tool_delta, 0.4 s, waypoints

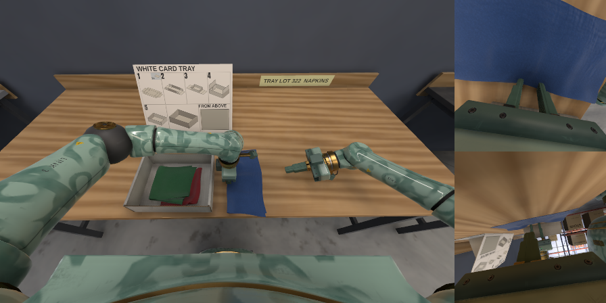R 234 509 280, -89 46 2, -1 1 -100, 0. L 5 556 273, 0 100 0, 0 0 -100, 29. Base. Head 0 54. Camera 570, 0 81 58, 100 0 0

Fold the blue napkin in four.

R500500500500501500501 L504500486500500500514 B500500500
